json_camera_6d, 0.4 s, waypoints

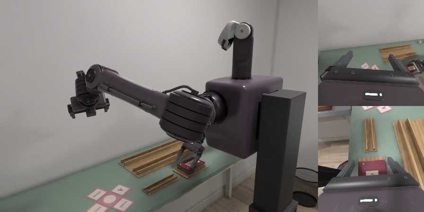R 137 301 1188, -52 82 -24, -63 -18 76, 99. L -266 23 856, -25 35 90, 93 -19 33, 110. Base. Camera 648, -3 -97 -25
{"right": {"position": [0.137, 0.301, 1.188], "rotation": [-0.580, -0.543, -0.607, -0.628, -0.177, 0.758], "gripper": 0.099}, "left": {"position": [-0.266, 0.023, 0.856], "rotation": [-0.290, -0.916, 0.278, 0.925, -0.193, 0.327], "gripper": 0.110}, "base": [0.000, 0.000, 0.000]}

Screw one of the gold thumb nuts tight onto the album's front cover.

{"right": {"position": [0.164, 0.255, 1.216], "rotation": [-0.647, -0.501, -0.575, -0.580, -0.166, 0.798], "gripper": 0.059}, "left": {"position": [-0.266, 0.023, 0.856], "rotation": [-0.289, -0.916, 0.279, 0.925, -0.192, 0.327], "gripper": 0.110}, "base": [0.000, 0.000, 0.000]}
